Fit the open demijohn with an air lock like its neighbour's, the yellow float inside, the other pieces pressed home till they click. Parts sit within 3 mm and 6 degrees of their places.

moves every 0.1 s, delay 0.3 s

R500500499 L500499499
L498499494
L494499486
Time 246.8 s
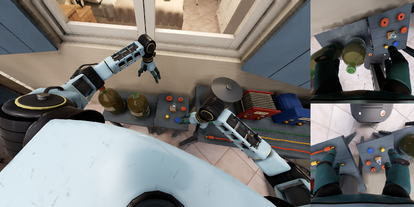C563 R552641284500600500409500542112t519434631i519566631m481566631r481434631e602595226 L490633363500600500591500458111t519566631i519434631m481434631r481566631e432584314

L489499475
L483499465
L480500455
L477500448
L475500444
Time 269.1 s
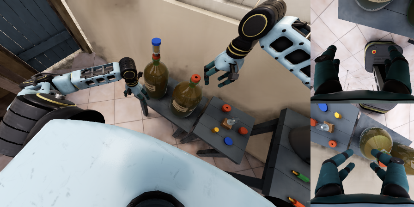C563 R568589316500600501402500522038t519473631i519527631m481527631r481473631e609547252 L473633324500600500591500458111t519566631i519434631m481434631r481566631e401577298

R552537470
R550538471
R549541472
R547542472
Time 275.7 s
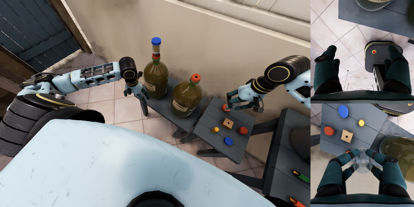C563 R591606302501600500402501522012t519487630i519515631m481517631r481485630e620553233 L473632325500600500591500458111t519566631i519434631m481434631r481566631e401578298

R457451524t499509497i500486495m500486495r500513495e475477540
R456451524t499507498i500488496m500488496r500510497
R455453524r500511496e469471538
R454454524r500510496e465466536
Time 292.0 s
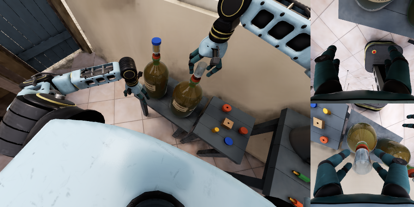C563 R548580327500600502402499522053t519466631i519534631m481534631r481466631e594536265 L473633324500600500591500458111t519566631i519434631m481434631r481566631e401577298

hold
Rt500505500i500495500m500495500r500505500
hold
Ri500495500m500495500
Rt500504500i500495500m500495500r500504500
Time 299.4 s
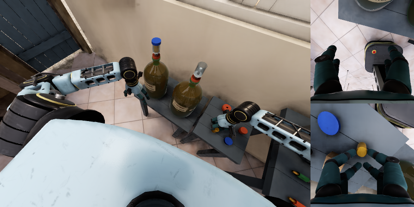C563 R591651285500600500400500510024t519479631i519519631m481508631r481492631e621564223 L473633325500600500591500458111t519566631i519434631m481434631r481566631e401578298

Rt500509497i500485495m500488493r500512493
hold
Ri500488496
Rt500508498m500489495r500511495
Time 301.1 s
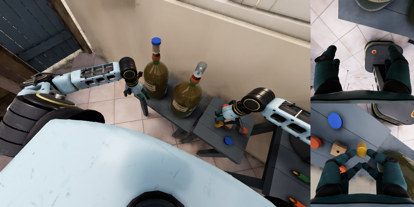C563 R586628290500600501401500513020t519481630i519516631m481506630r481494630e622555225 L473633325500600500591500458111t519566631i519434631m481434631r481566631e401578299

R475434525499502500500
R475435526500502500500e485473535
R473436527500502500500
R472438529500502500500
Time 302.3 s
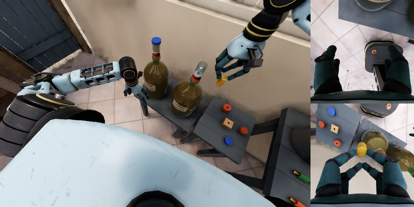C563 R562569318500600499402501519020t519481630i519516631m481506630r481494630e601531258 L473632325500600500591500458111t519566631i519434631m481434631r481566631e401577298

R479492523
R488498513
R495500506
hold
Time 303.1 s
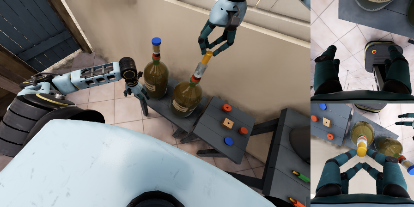C563 R549560332501600500403501522020t519481630i519516631m481506630r481494630e585525267 L473633324500600500591500458111t519566631i519434631m481434631r481566631e401578298

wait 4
R501499497
hold
hold
hold
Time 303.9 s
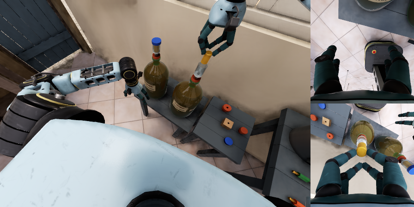C563 R549560332501600500403500522020t519481630i519516631m481506630r481494630e585525267 L473633324500600500591500458111t519566631i519434631m481434631r481566631e401578298

hold
R500507500499500500500t500506498i500489496m500491496r500509496
R500515500498500499500i500490497m500492497r500508497
R500523500t500505499i500491497m500493497r500507497
R500525500i500492497
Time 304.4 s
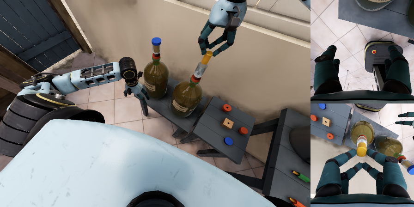C563 R549560331501600500403500522020t519481630i519516631m481506630r481494630e586525267 L473633324500600500591500458111t519566631i519434631m481434631r481566631e401578298

R501523499t500504499m500494497r500506497
R501518499i500493498
R501511498
Rr500505498
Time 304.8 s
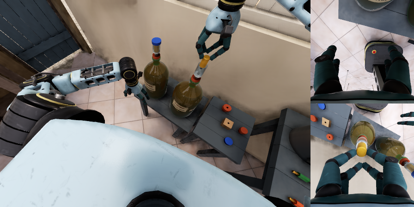C563 R549567332502600498403502522020t519480631i519517631m481506630r481494630e586529268 L473633324500600500591500458111t519566631i519434631m481434631r481566631e401578298

Rm500495498
R500500499
hold
Ri500494498
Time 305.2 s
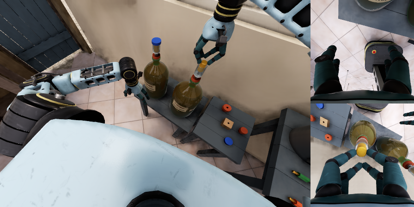C563 R549571332502600498403502522020t519480631i519517631m481506630r481494630e587530268 L473633324500600500591500458111t519566631i519434631m481434631r481566631e401577298

Rt500502500i500497499m500497499r500503499
Rt500499500i500499500m500499500r500499500
Rt500498500i500502500m500502500r500498500
Rt500496500i500504500m500504500r500496500
Rt500493500i500507500m500513500r500488500
Rt500495500i500505500m500514500r500486500
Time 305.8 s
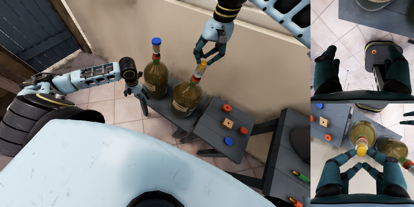C563 R549571332501600498403502522022t519479631i519517631m481507631r481493631e587530268 L473633324500600500591500458111t519566631i519434631m481434631r481566631e401578298

Rt500501500m500512500r500488500
hold
hold
hold
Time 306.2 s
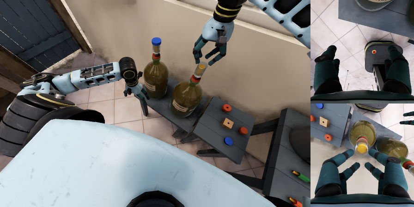C563 R549571332501600498403502522034t519473631i519523631m481518631r481482631e587530268 L473633324500600500591500458111t519566631i519434631m481434631r481566631e401578298

Ri500499500
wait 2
R501496498t500492500i500508500m500508500r500492500
R503492496
R509488489m500507500r500493500
R517486479e521493485
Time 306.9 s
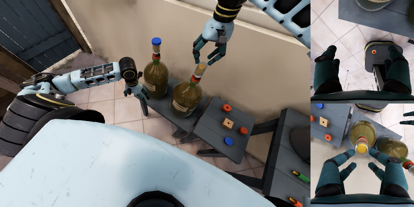C563 R549571332501600498403502522032t519475631i519524631m481524631r481476631e587530268 L473633324500600500591500458111t519566631i519434631m481434631r481566631e401578298

R528490467e535495475
R537496458e545499466
R543507452500500501500e550507460
R545517449e550513455
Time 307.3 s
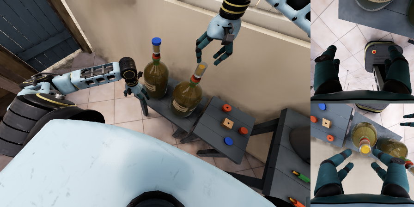C563 R553567327502600499403502522046t519469631i519531631m481530631r481470631e592528264 L473633324500600500591500458111t519566631i519434631m481434631r481566631e401577298

R544528449e547518452
R543535450
R541540452
R540544453
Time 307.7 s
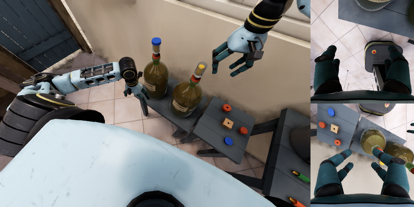C563 R566571312501600500403501522046t519469631i519531631m481531631r481469631e608531251 L473633325500600500591500458111t519566631i519434631m481434631r481566631e401577298

R538547456
R536550457499500500500
R534551459
R533552460
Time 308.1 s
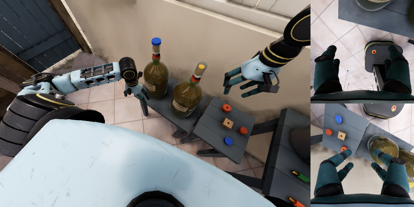C563 R579584298501600500403501522046t519469631i519531631m481531631r481469631e619539234 L473633325500600500591500458111t519566631i519434631m481434631r481566631e401578298

R532554462
R531556463500500500500
R530557465
R529558466
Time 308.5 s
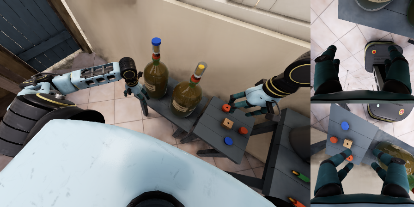C563 R589601286500600500403500522046t519469631i519531631m481531631r481469631e624546218 L473633325500600500591500458111t519566631i519434631m481434631r481566631e401578298

R527559467
R526561469
R523563471
R521564474
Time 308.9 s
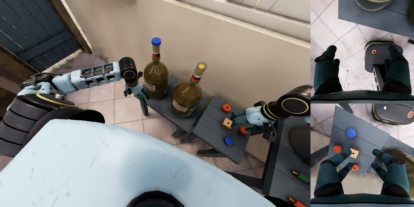C563 R599619275500600500403500522046t519469631i519531631m481531631r481469631e624551204 L473633325500600500591500458111t519566631i519434631m481434631r481566631e401578299

R517561479e499508497
R512556485
R507544491
R503532495501500500500
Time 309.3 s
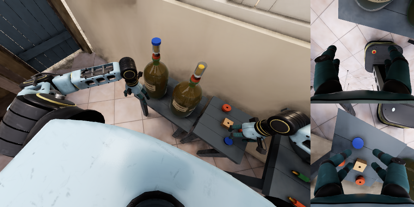C563 R606640267500600499403500522046t519469631i519531631m481531631r481469631e623554199 L473633325500600500591500458111t519566631i519434631m481434631r481566631e401578299

R501518498
hold
hold
hold
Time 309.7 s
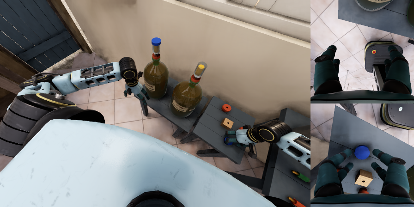C563 R608652265500600500403500522046t519469631i519531631m481531631r481469631e623557202 L473633325500600500591500458111t519566631i519434631m481434631r481566631e401578299

hold
hold
hold
R499500501
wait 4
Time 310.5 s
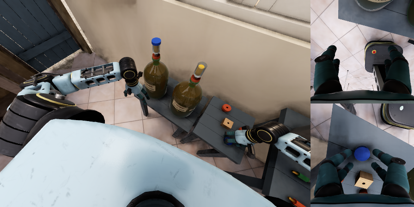C563 R608653265500600500403500522046t519469631i519531631m481531631r481469631e623557202 L473633325500600500591500458111t519566631i519434631m481434631r481566631e401578299

R499507498
R499513498
R500517498
R500516498
hold
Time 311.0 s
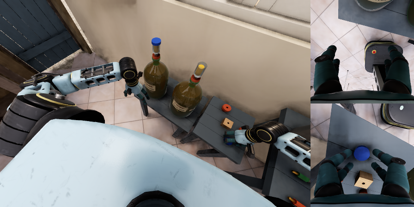C563 R608654265500600500403500522046t519469631i519531631m481531631r481469631e623558203 L473633325500600500591500458111t519566631i519434631m481434631r481566631e401578299

hold
hold
hold
Rt500505500i500495500m500495500r500505500
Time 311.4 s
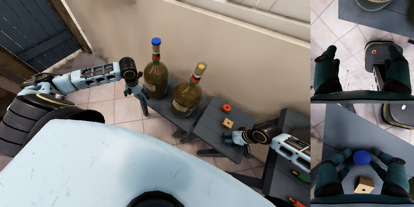C563 R608658265500600500403500522046t519469631i519531631m481531631r481469631e623559204 L473633325500600500591500458111t519566631i519434631m481434631r481566631e401578299

hold
Rt500505500i500495500m500495500r500505500
Rt500505500i500494500m500495500r500505500
Rt500505500i500494500m500495500r500505500
Rt500505500i500494500m500495500r500505500
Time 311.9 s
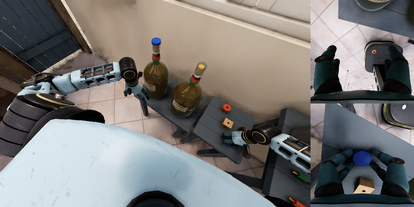C563 R608659265500600500403500522039t519473631i519528631m481527631r481473631e623559204 L473633325500600500591500458111t519566631i519434631m481434631r481566631e401578299

Rt500505500i500494500m500495500r500505500
Rt500501500i500496499m500498500r500503500
Rt500505498i500490496m500492497r500509497
Rt500509497i500484494m500485495r500515495
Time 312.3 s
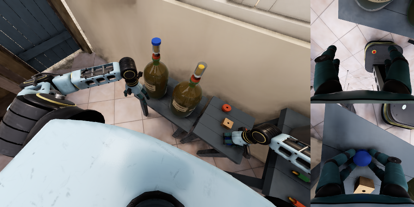C563 R608658265500600500403500522028t519478631i519522632m481522631r481477631e623559204 L473633325500600500591500458111t519566631i519434631m481434631r481566631e401578299

Rt500511496i500483494m500484494r500517494
Rm500485495
hold
Rt499509497
hold
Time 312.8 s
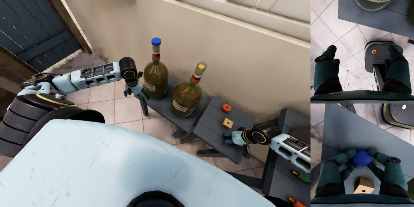C563 R608659265500600500403500522024t519480630i519520631m481520630r481479631e623559204 L473633325500600500591500458111t519566631i519434631m481434631r481566631e401578299

hold
R500492500
R499484501
R494472506
R487463512
R479453520
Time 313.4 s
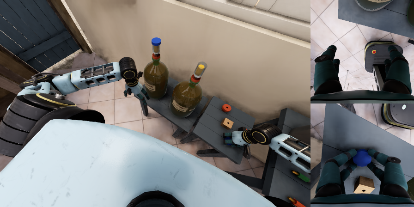C563 R608657265500600500403500522024t519480630i519520631m481520630r481479631e623558203 L473633325500600500591500458111t519566631i519434631m481434631r481566631e401578299

R474446526
R471441529e503488519
R469438531
R469437531
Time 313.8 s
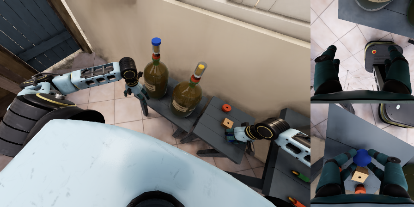C563 R603644270500600501403500523024t519480630i519520631m481520630r481479631e623556204 L473633325500600500591500458111t519566631i519434631m481434631r481566631e401578299

R469437531
R468437531
R468437531
R467438532
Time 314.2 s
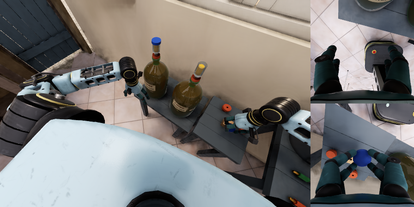C563 R593624280500600501403500523024t519480630i519520631m481520630r481479631e624552212 L473632325500600500591500458111t519566631i519434631m481434631r481566631e401578299

R467438532
R466439533e487476547
R466439533
R465441535
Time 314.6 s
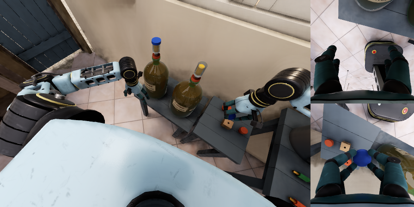C563 R583605290500600500403500523024t519480630i519520631m481520630r481479631e623547224 L473632325500600500591500458111t519566631i519434631m481434631r481566631e401578299

R464442535
R462444537
R461447538
R458451541
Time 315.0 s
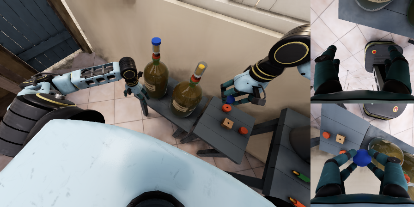C563 R573586301500600500403500523024t519480630i519520631m481520630r481479631e617539239 L473633325500600500591500458111t519566631i519434631m481434631r481566631e401578298

R457457543e454475546
R457467542e451479543
R460478540e452484537
R467489532
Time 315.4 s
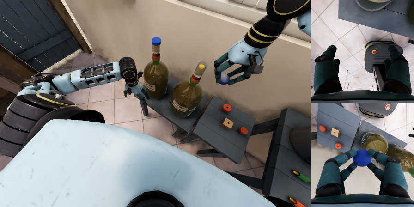C563 R561570314500600499403500522024t519480630i519520631m481520630r481479631e605531254 L473633325500600500591500458111t519566631i519434631m481434631r481566631e401578298

R476496524
R486500514
hold
hold
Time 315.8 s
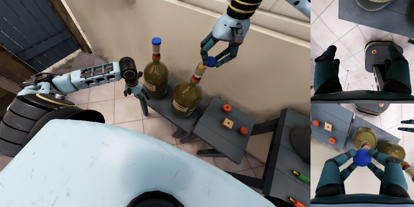C563 R549565325500600499403500522024t519480630i519520631m481520630r481479631e592527264 L473633324500600500591500458111t519566631i519434631m481434631r481566631e401578298

hold
hold
hold
hold
R501500498
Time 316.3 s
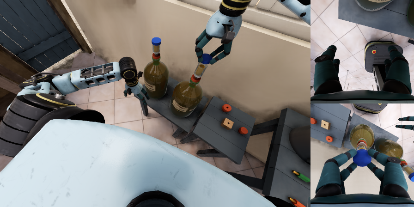C563 R548565327500600500403500522024t519480630i519520631m481520630r481479631e590527265 L473633324500600500591500458111t519566631i519434631m481434631r481566631e401577298

hold
hold
R501500498
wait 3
R501506498
R501513498
R501517499
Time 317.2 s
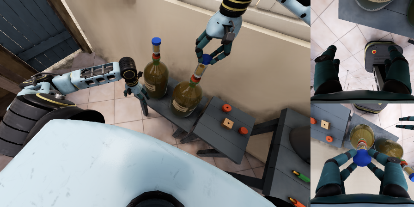C563 R548565327500600500403500522024t519480630i519520631m481520630r481479631e590528265 L473633324500600500591500458111t519566631i519434631m481434631r481566631e401577298

R501517499
R501514499
R500511498
R501507499
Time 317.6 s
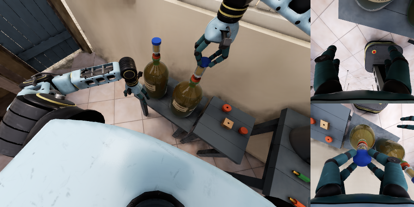C563 R548570327500600500403500522024t519480630i519520631m481520630r481479631e591530265 L473633324500600500591500458111t519566631i519434631m481434631r481566631e401577298

hold
hold
hold
R500503499
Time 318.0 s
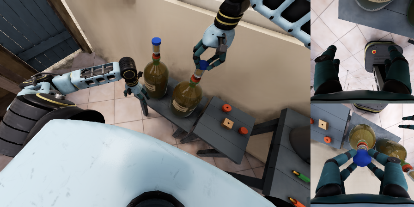C563 R548572327500600500403500522024t519480630i519520631m481520630r481479631e592531265 L473633325500600500591500458111t519566631i519434631m481434631r481566631e401577298

R500505499
R500507499
R501509499
hold
Rt500508498r501516494
R501504499
R500500499r500515495
